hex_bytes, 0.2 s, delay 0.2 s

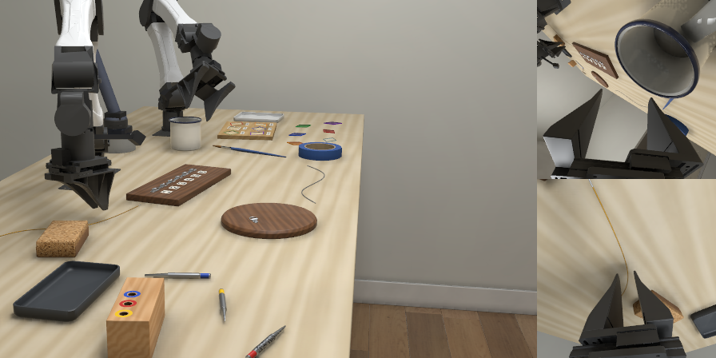R -308 396 1307, 2 100 -7, 82 -6 -57, 24. L -182 324 1916, 19 60 -77, 64 52 56, 75. Camera 432, 0 26 97, 100 -1 0

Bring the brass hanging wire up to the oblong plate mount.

7F37F28A381F818846AE0800800800800800800000
